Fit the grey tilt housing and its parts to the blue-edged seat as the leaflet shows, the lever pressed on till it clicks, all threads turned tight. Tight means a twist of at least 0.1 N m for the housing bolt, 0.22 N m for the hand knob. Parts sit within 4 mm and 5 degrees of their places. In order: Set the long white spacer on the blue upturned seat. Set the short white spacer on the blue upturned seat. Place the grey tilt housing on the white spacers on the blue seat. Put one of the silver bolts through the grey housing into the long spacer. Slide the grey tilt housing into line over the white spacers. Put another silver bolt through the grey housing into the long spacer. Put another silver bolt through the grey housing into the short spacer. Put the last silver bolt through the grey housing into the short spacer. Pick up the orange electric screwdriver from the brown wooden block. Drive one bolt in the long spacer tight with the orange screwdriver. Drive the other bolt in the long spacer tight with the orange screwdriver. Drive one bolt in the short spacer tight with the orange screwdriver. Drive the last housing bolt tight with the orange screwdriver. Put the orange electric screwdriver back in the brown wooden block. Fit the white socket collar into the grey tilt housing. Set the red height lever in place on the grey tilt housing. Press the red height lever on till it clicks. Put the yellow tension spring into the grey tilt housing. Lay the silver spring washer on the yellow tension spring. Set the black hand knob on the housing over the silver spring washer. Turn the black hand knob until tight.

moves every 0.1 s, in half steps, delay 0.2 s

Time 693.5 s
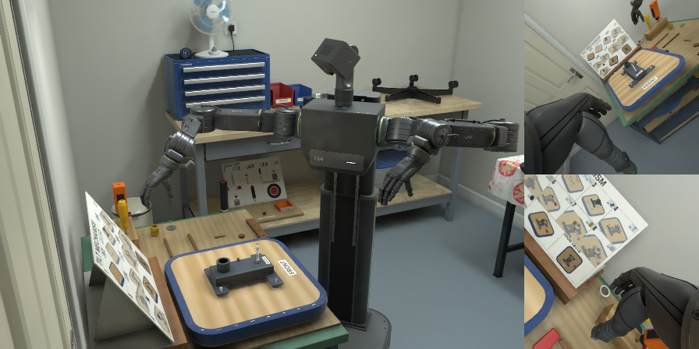C522 R407666613500600500414500449063t512502605i517577605m503577605r490577602l477578591e440622700 L586644562500600500593500537081t513510603i518411604m503410605r489410602l476412586e674614602

R400476590500510500500
R398480590500510500500
R399482592500510500500
R398484590500510502500
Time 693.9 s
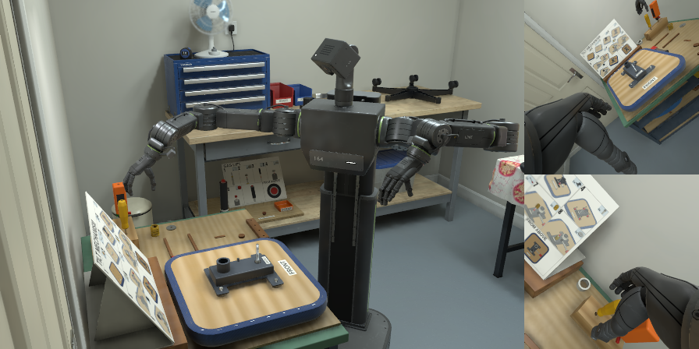C522 R390662627500600501412500453063t512502605i517577605m503577605r490577602l477578591e441623708 L586644562500600500593500537081t513510603i518411604m503410605r489410602l476412586e674614602

R405488585500510502500
R416494576500510502500
R436500559
R457504541
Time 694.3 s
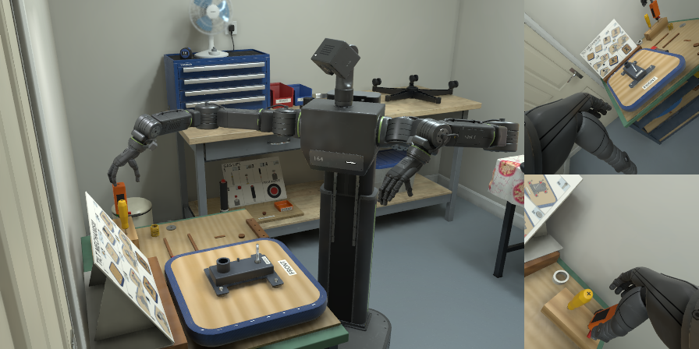C522 R374660641500600501409500458063t512502605i517577605m503577605r490577602l477578591e442623710 L586644562500600500593500537081t513510603i518411604m503410605r489410602l476412586e674614602

R477504522500502502500
R492502510
hold
hold
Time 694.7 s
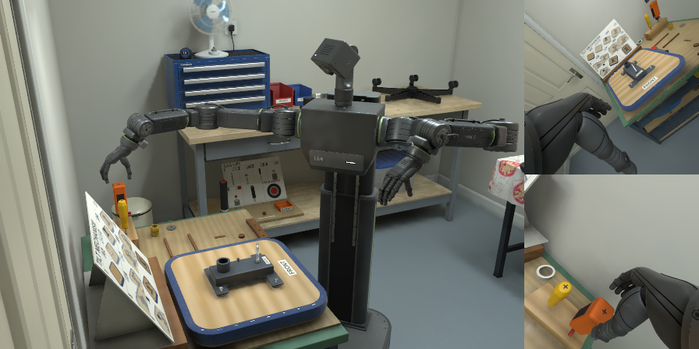C522 R368661646500600501408500460063t512502605i517577605m503577605r490577602l477578591e442623710 L586644562500600500593500537081t513510603i518411604m503410605r489410602l476412586e674614602

hold
hold
hold
R504498499
R506498499
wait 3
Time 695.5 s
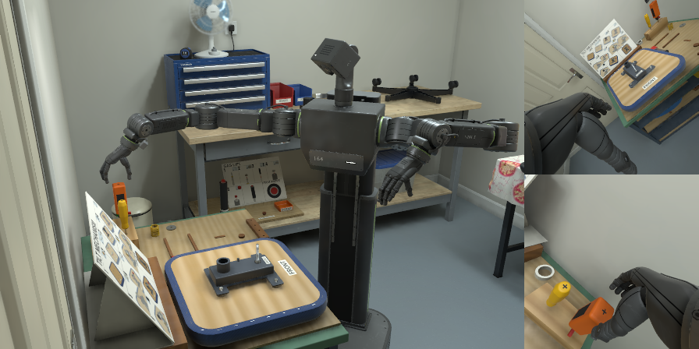C522 R369661646499600501408500460063t512502605i517577605m503577605r490577602l477578591e442623710 L586644562500600500593499537081t513510603i518411604m503410605r489410602l476412586e674614602

R501504504500504500500
R499512506500506500500
R498528507498508500500
R496544507498508500500
R498558507
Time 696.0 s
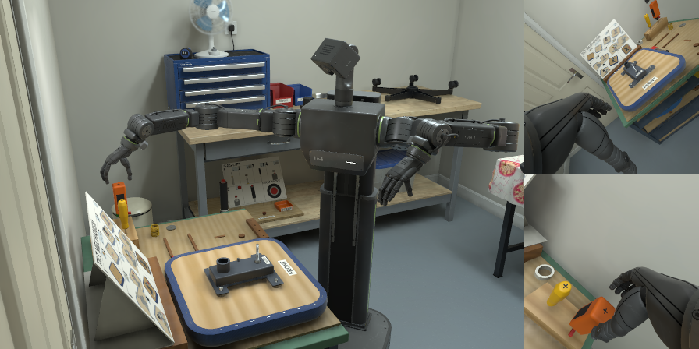C522 R369662647500600501408500462063t512502605i517577605m503577605r490577602l477578591e442623711 L586644562500600500593500537081t513510603i518411604m503410605r489410602l476412586e674614602

R499566504500504500500
R501564504
R502556501
R502540501
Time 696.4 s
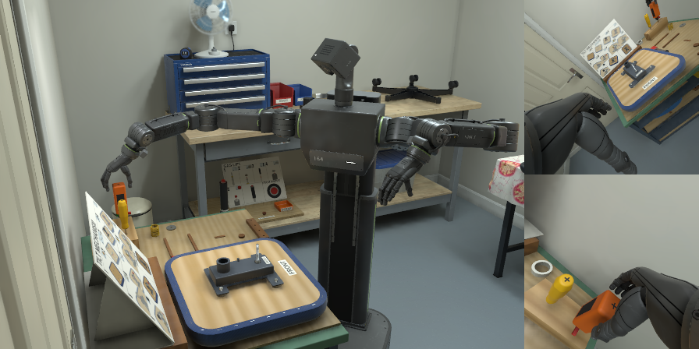C522 R368671647500600500406500465063t512502605i517577605m503577605r490577602l477578591e442625710 L586644562500600500593500537081t513510603i518411604m503410605r489410602l476412586e674614602

R502524501
R502512501
hold
hold
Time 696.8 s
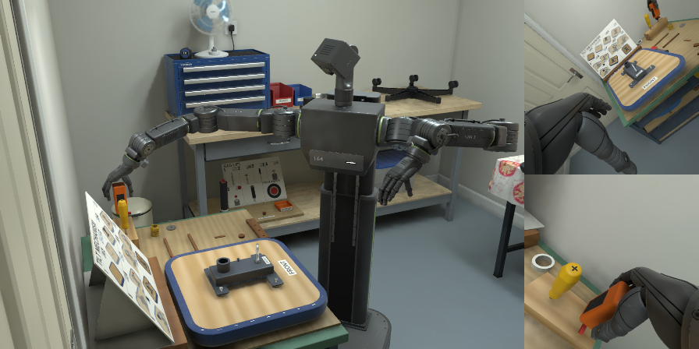C522 R368678647500600500406500465063t512502605i517577605m503577605r490577602l477578591e442625710 L586644562500600500593500537081t513510603i518411604m503410605r489410602l476412586e674614602

hold
hold
Rt500503500i500496500m500495500r500495500l500495501
hold
Ri500496500m500495500r500495500l500495501
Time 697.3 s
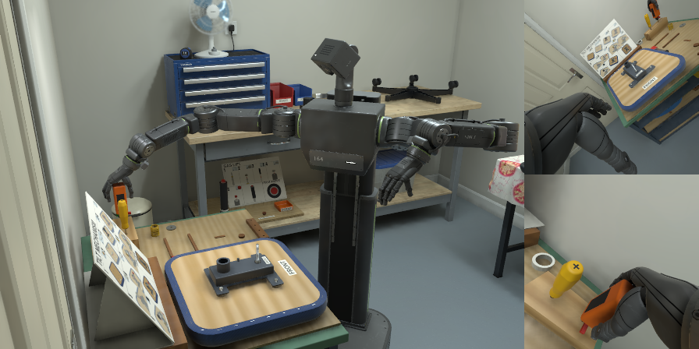C522 R368679647500600500406500465062t512502605i517577605m503576605r490576602l477577591e442625710 L586644562500600500593500537081t513510603i518411604m503410605r489410602l476412586e674614602

Rt500502500i500495500m500495500r500495500l500498499
Rt500503500m500495500r500495500
Ri500495500m500495500r500495500
Ri500495500m500495500r500495500l500497499
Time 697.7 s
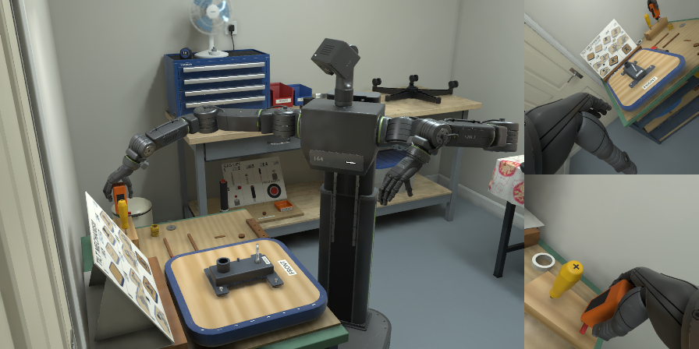C522 R368679647500600500406500465053t512505605i517570605m503569605r490570602l477570592e442625710 L586644562500600500593500537081t513510603i518411604m503410605r489410602l476412586e674614602

Rt500503500i500495500m500495500r500495500l500495500
Ri500495500m500495500r500495500l500494500
Rt500503500i500495500m500499500r500495500l500494500
Rt500503500i500495500m500501500r500495500l500494500
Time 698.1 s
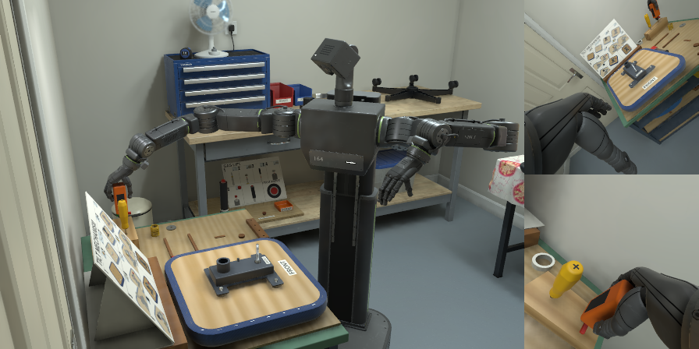C522 R368679647500600500406500465044t512508605i517565605m503564605r490564602l477566591e442625710 L586644562500600500593499537081t513510603i518411604m503410605r489410602l476412586e674614602

Rt500504500i500495500r499500500l500495500
Rt500499500i501500500r500501500l500495500
Rt502523495i500488497m500493498r500497499l500498500
Rt505544483i500476492m500486496r501494499
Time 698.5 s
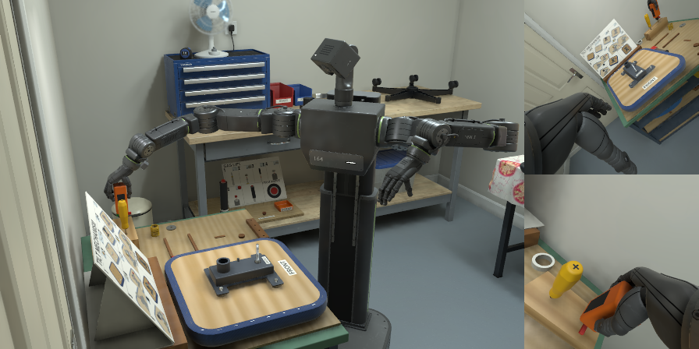C522 R368679647500600500406500465041t512510605i517562606m503565605r489563602l477559591e442625710 L586644562500600500593499537081t513510603i518411604m503410605r489410602l476412586e674614602

Rt508556468i499467485m501482494r501491498
Rt507553469i499466485r501491498
Rt507554466i498463483m501480493r500491498l500497500
R502492501r500491498
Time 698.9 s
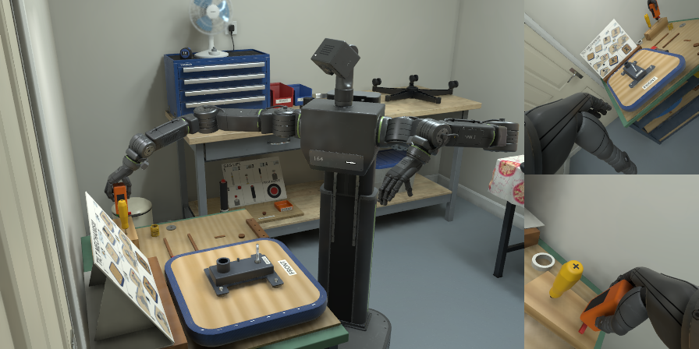C522 R368679647500600500406500465035t514514604i518562605m504562605r490562602l477558591e442625710 L586644562500600500593500537081t513510603i518411604m503410605r489410602l476412586e674614602

R502482501t506554466l500497500
R502464501r501491498
R502442501
R504424501
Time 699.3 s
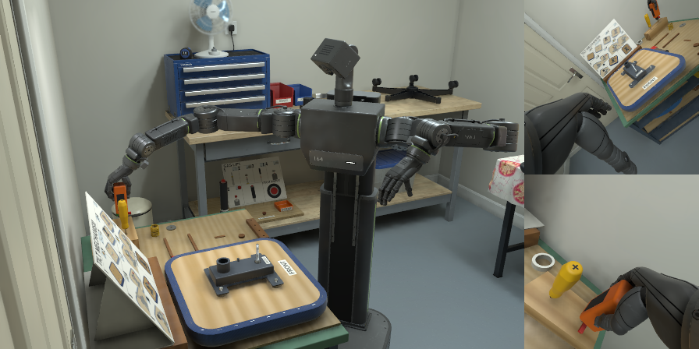C522 R368677647500600500406500465035t515514605i518562605m504561605r489561602l477555591e442625710 L586644562501600500593499537081t513510603i518411604m503410605r489410602l476412586e674614602

R504410501
R508408498
R514412490498498499500
R533428476497492497500
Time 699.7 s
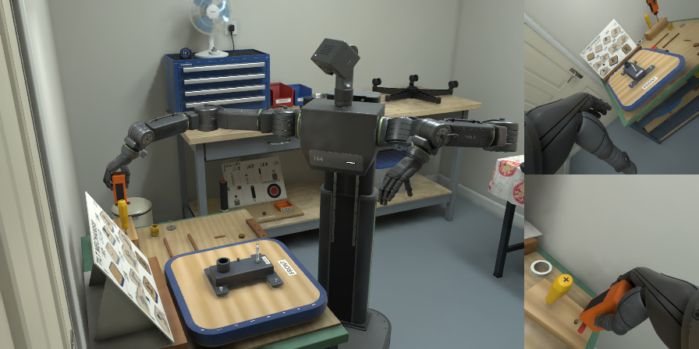C522 R368665647499600500406500465035t515514605i518562605m504561605r490561602l477555591e442624711 L586644562501600500593499537081t513510603i518411604m503410605r489410602l476412586e674614602

R558446457493484498500
R581466437491478496500
R599478425488474495500
R609488416488470493500t504555465
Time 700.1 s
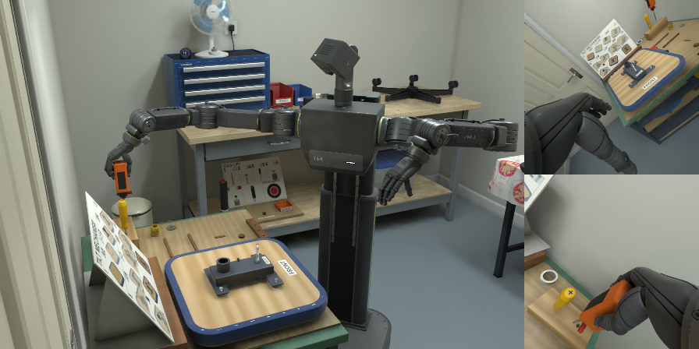C522 R375655641501600497409500459035t515514605i518562605m504561605r490561602l477555591e442623711 L586644562501600500593499537081t513510603i518411604m503410605r489410602l476412586e674614602

R617492412488468493500
R619494412490468492500
R621492413490468492500
R623492415492468492500
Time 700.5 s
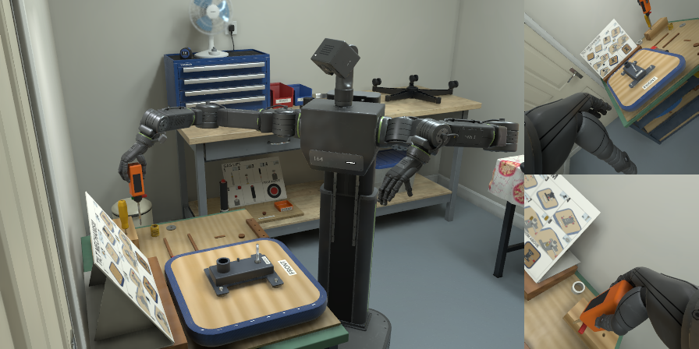C522 R393654627505600492417500444035t513514605i518561605m504561605r490561602l477555591e442623711 L586644562501600500593499537081t513510603i518411604m503410605r489410602l476412586e674614602

R624492417492466494500
R627494422494466493500e492492467 Le498500499
R629494428495466495500e493492465
R632494435498468499500e494488460
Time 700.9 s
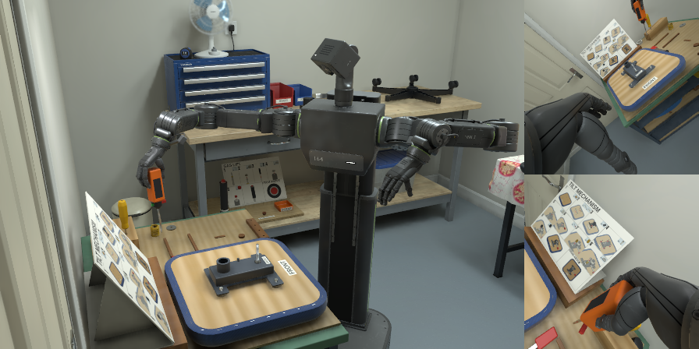C522 R412653613511599489428500430035t513514605i518561605m504561605r490561602l477555591e441623707 L586644562501600500593499537081t513510603i518411604m503410605r489410602l476412586e674614602

R639494444500468500500
R643492453503466503500
R646492458503466505500
R647492460504466507500
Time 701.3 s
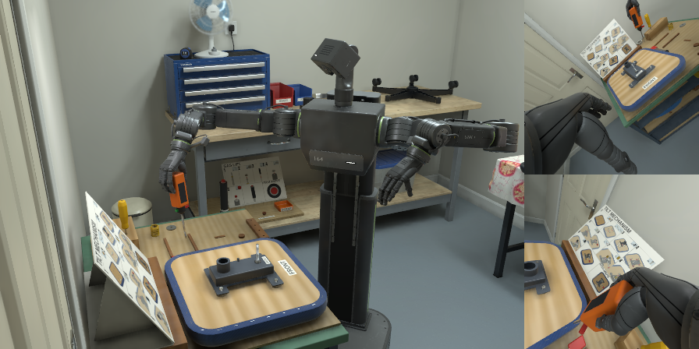C522 R433653603512599491442500418035t513514605i518561605m504561605r490561602l477555591e440621701 L586644562500600500593499537081t513510603i518411604m503410605r489410602l476412586e674614602

R647494462504466507500
R646494465504466509500e501478426
R647494469504466509500
R647494471505466511500
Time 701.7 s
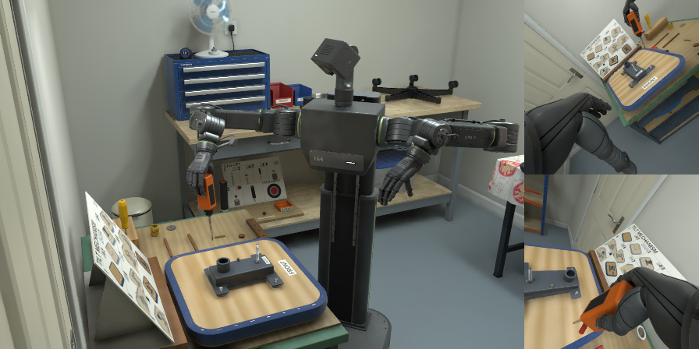C522 R457652596509600496459500409035t512514605i518561605m504561605r490561602l477555591e440619691 L586644562500600500593499537081t513510603i518411604m503410605r489410602l476412586e674614602

R646494473505468511500
R634502476502470510500
R610514479502474508500
R579524487501482506500
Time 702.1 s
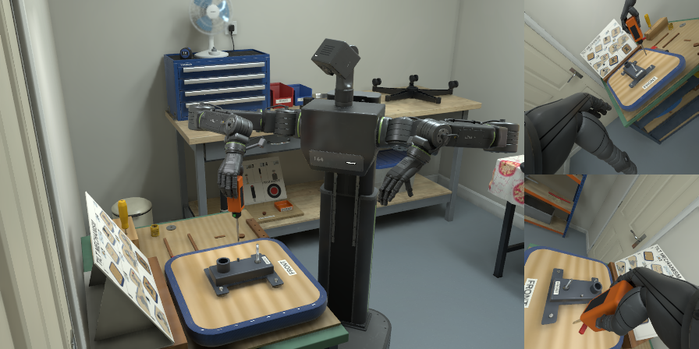C522 R480652591502600499476500403035t513514605i518561605m504561605r490561602l477555591e441615676 L587644561500600500593500537081t513510603i518411604m503410605r489410602l476412586e674614602

R548528495
R522524499
R507514502500498500500
hold
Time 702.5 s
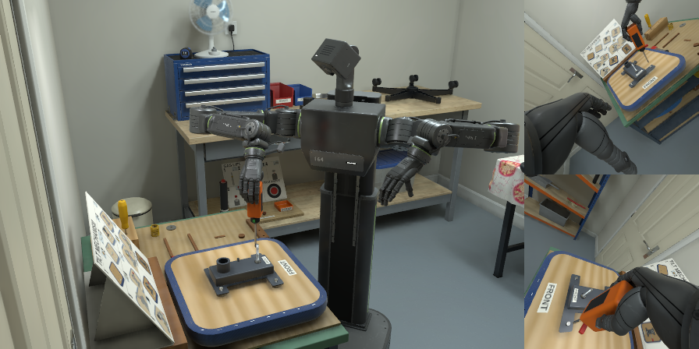C522 R490656589500600500484500401035t513514605i518561605m504561605r490561602l477555591e443616668 L587644561500600500593500537081t513510603i518411604m503410605r489410602l476412586e674614602

hold
hold
hold
hold
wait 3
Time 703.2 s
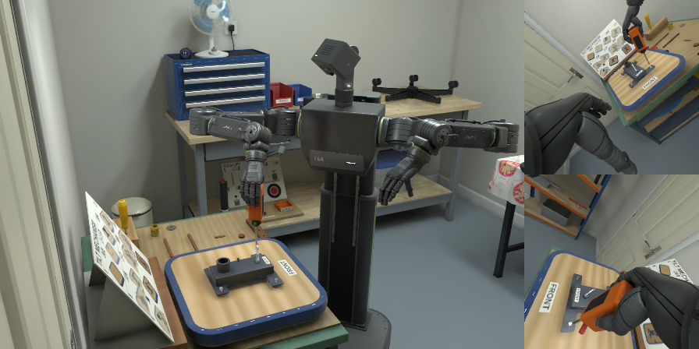C522 R490657589500600500484500401035t513514605i518561605m504561605r490561602l477555591e443617668 L587644561500600500593500537081t513510603i518411604m503410605r489410602l476412586e674614602

hold
hold
hold
R499498502
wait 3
R502500501
R504504501
R504512501
R502518501
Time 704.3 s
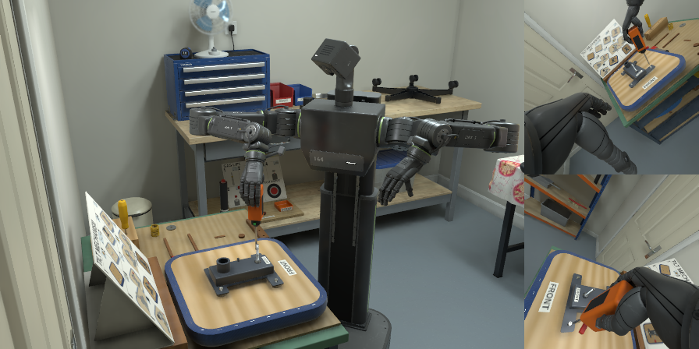C522 R490658588500600500484500401035t513514605i518561605m504561605r490561602l477555591e443617668 L587644561500600500593500537081t513510603i518411604m503410605r489410602l476412586e674614602

R500520502
R500518502
R500514502
R501514504e501498498
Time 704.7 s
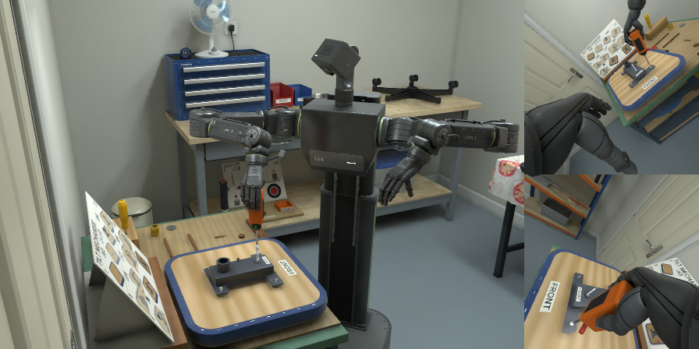C522 R490661588500600500484500401035t512514605i518561605m504561605r490561602l477555591e443618668 L587644561500600500593500537081t513510603i518411604m503410605r489410602l476412586e674614602

R501512504
R500514502
hold
Rt509555466
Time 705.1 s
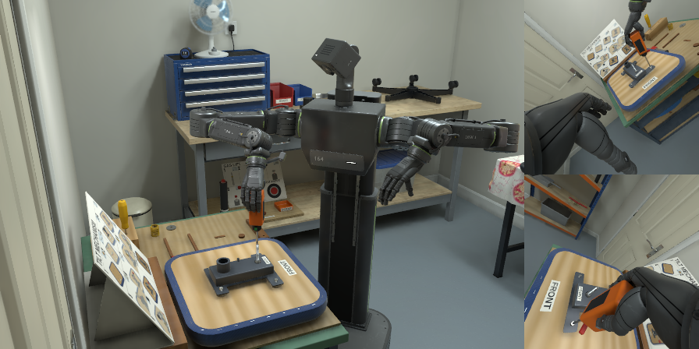C522 R491662588500600500484500401035t512513605i518561605m504561605r490561602l477555591e443618668 L587644562500600500593500537081t513510603i518411604m503410605r489410602l476412586e674614602

hold
R497514503
hold
hold
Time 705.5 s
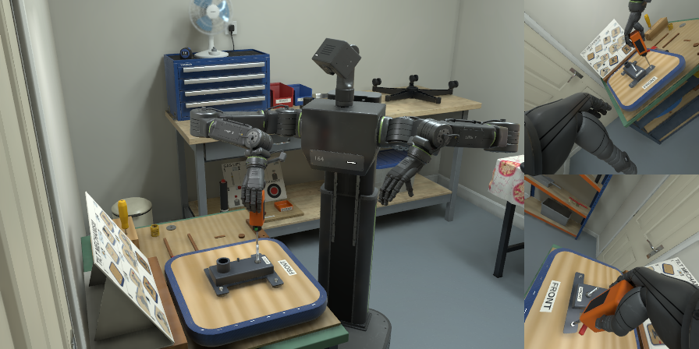C522 R491662588500600500484500401035t513513605i518560605m504561605r490561602l477555591e443618668 L587644562500600500593500537081t513510603i518411604m503410605r489410602l476412586e674614602

hold
hold
hold
hold
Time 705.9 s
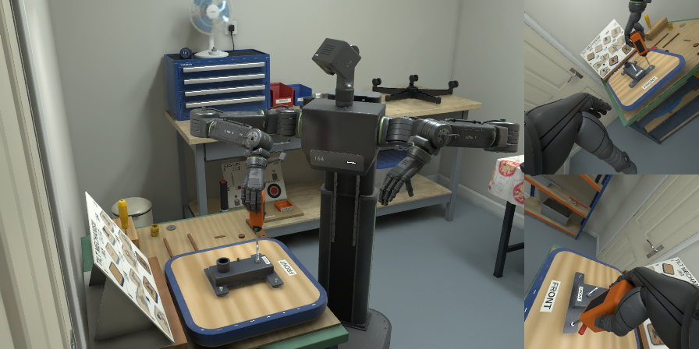C522 R491662588500600500484500401035t514513604i518560605m504561605r490560602l477555591e443618668 L587644562500600500593500537081t513510603i518411604m503410605r489410602l476412586e674614602

hold
hold
R497512503
hold
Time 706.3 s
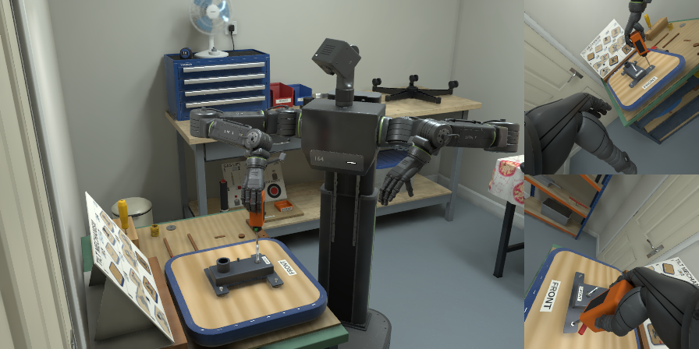C522 R491662588500600500484500401035t514513604i518560605m504561605r490560602l477555591e443618668 L587644562500600500593500537081t513510603i518411604m503410605r489410602l476412586e674614602

hold
R499512504
hold
hold
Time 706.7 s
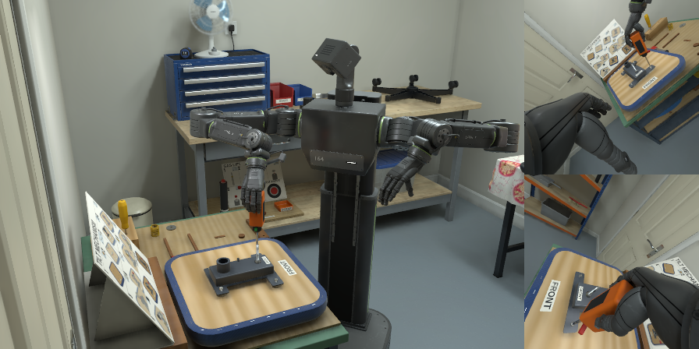C522 R491663588500600500484500401035t514513604i518560605m504561605r490560602l477555591e443618668 L587644562500600500593500537081t513510603i518411604m503410605r489410602l476412586e674614602

hold
hold
R497512503
hold
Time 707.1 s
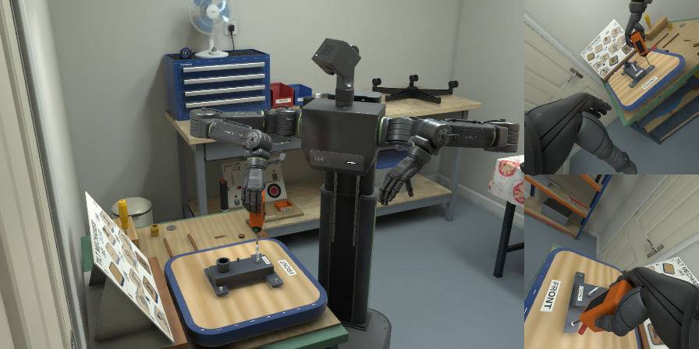C522 R491663588500600500484500401035t514513605i518560605m504561605r490560602l477555591e443618668 L587644562500600500593500537081t513510603i518411604m503410605r489410602l476412586e674614602

hold
hold
hold
hold
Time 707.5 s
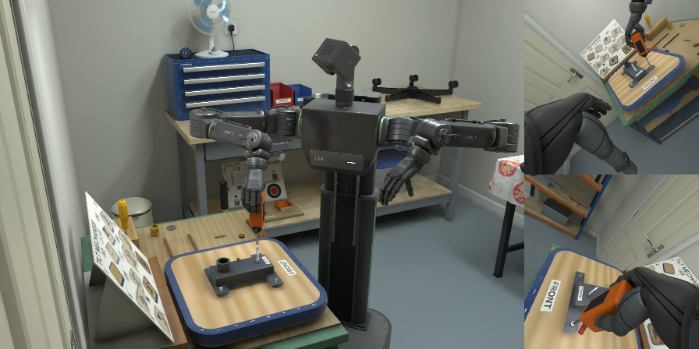C522 R491663588500600500484500401035t514513605i518560605m504561605r490560602l477555591e443618668 L587644562500600500593500537081t513510603i518411604m503410605r489410602l476412586e674614602

R499510502
R499510502
hold
hold
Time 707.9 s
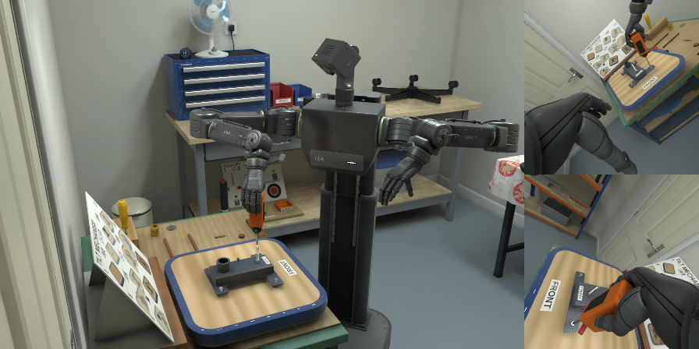C522 R491663588500600500484500401035t513513604i518560605m504561605r490561602l477555591e443618668 L587644562500600500593500537081t513510603i518411604m503410605r489410602l476412586e674614602

Rt509556465i498466484
Rt515557466i498470485
hold
R493510504t521557466i497471486r500488497
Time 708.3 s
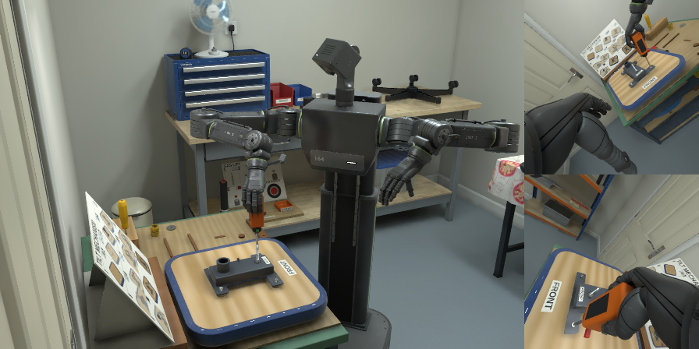C522 R491663588500600499486499401034t501512603i519556605m506561605r490564603l477555591e443619668 L587644562500600500593500537081t513510603i518411604m503410605r489410602l476412586e674614602

hold
Rt524557465i498471486
hold
hold
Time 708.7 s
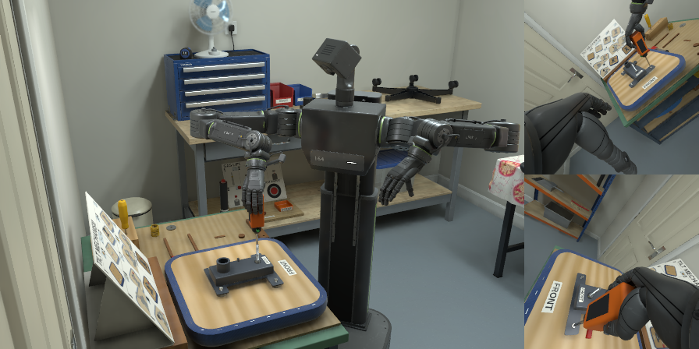C522 R491664588501600499486499401034t500513602i520556605m506562605r490565602l477555591e442619669 L587644562500600500593500537081t513510603i518411604m503410605r489410602l476412586e674614602

R495504505t524557464
R495498505
R495496505502502501500
R495494505502494501500
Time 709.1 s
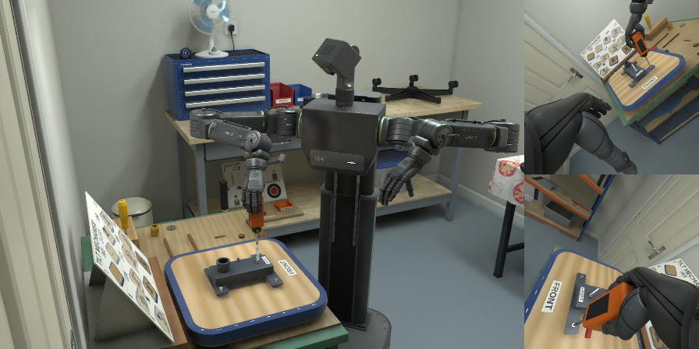C522 R491663588501600499487499401035t503512603i519557605m506561605r489564602l477555591e443619669 L587644561500600500593500537081t513510603i518411604m503410605r489410602l476412586e674614602

R495494505502476501500
R497492505502456501500
R497490503500448502500i498469485
R497490503500448500500
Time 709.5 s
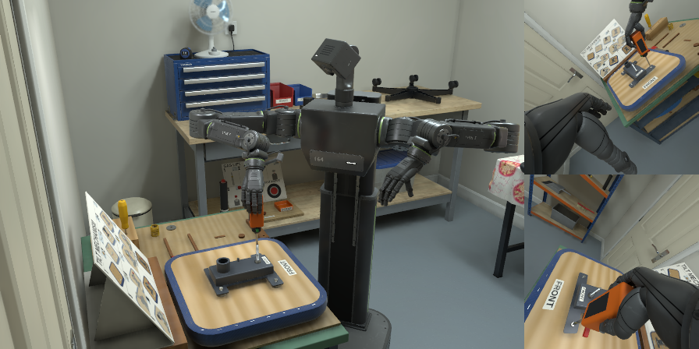C522 R490663588500600500499500400036t508512604i518558605m505561605r489562602l477555591e442619671 L587644561500600500593500537081t513510603i518411604m503410605r489410602l476412586e674614602

R499488502500454500500
R500488502500460500500t511558463i499466483m499483493r501492498
R501488504500464500500
R501486504500466500500t505557464
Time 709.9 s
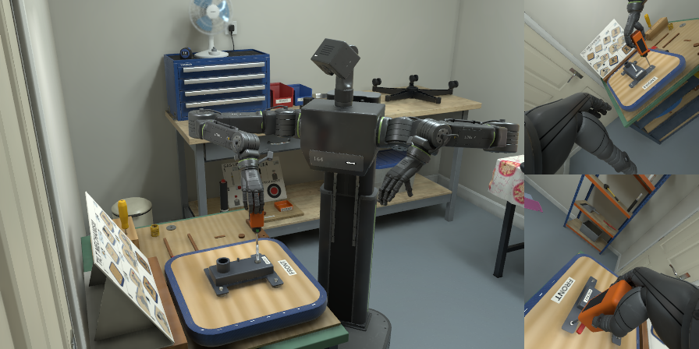C522 R490663588500600501528501404035t520512604i518560606m504559605r489557601l477555591e441620673 L586644561500600500593499537081t513510603i518411604m503410605r489410602l476412586e674614602

R501482504500468500500
R501478504500470500500t501556466m501486494r501495499
R501466504500480500500t498555466i501465484m502485494r501494499
R501466506e504484491
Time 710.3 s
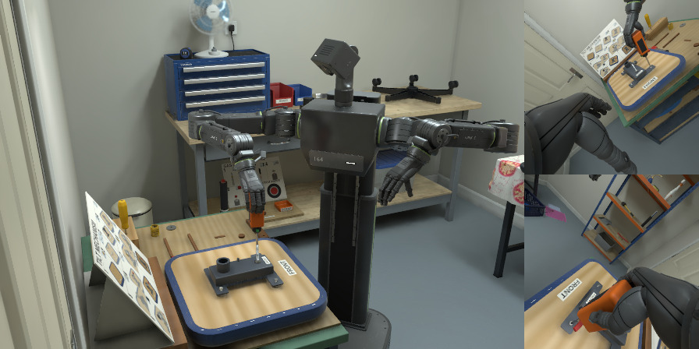C522 R490662588500600500546500411031t528515603i515561605m502557604r490553601l477555591e441621674 L586644561500600500593499537081t513510603i518411604m503410605r489410602l476412586e674614602

R500476502
Rt493553467i501463482m501485493r500495499
hold
hold
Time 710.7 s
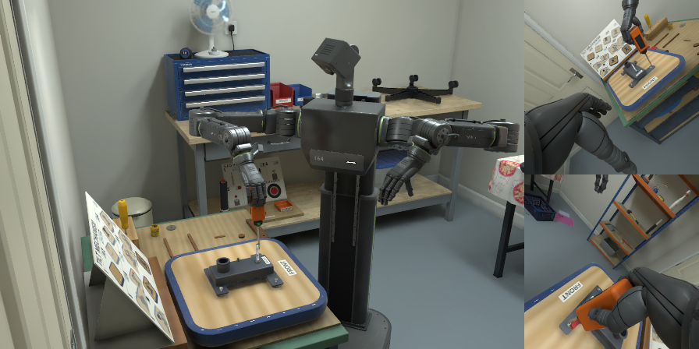C522 R490658588500600500550500413032t528515603i516561606m504557605r490553601l477555591e441619673 L587644561500600500593500537081t513510603i518411604m503410605r489410602l476412586e674614602

Ri501464483r501493498
hold
hold
R502488500500502500500
R504478493500504500500
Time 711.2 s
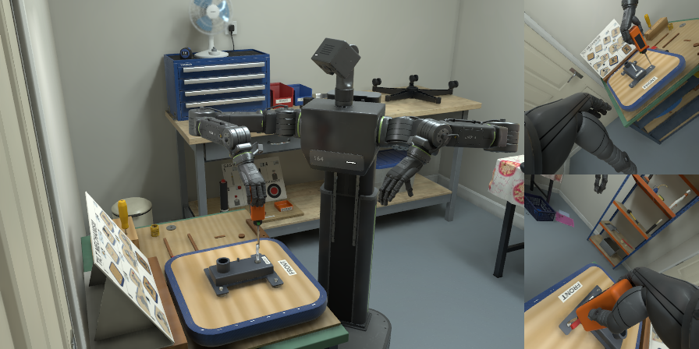C522 R490658588500600500550500413032t527515603i515561606m504557605r490552602l477555591e441618673 L587644562500600500593500537081t513510603i518411604m503410605r489410602l476412586e674614602

R511464477500514500500
R519456458499524502500
R526454438499536502500
R533456422497544503500
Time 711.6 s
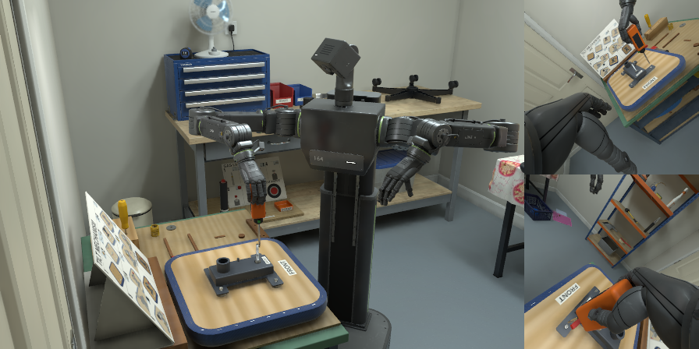C522 R491653585500600501544501410032t527515603i515561606m504557605r490552602l477555591e442616670 L586644562500600500593500537081t513510603i518411604m503410605r489410602l476412586e674614602

R535468413496548501500
R536484411497550503500e550468410
R536502411497552503500e556476408
R536518411497552503500t493553467r501493497e560486409
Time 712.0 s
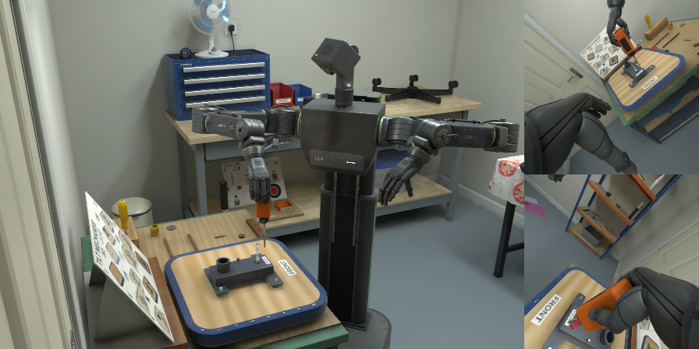C522 R496648571499600500521500402032t527515603i515561606m504557605r490552602l477555591e448612656 L587644561500600500593500537081t513510603i518411604m503410605r489410602l476412586e674614602

R534532418497548503500e560500416
R530542429497540503500e556506427
R521542452497528503500
R512534472496518501500
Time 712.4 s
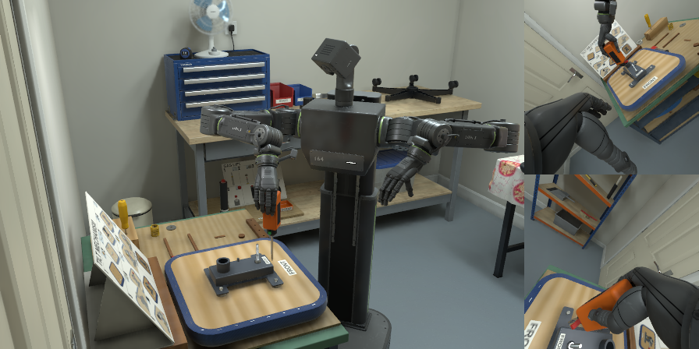C522 R501653557497600500494500400032t527515603i515561606m504557605r490553601l477555591e458610642 L587644561500600500593500537081t513510603i518411604m503410605r489410602l476412586e674614602

R503520489498510500500
hold
hold
hold
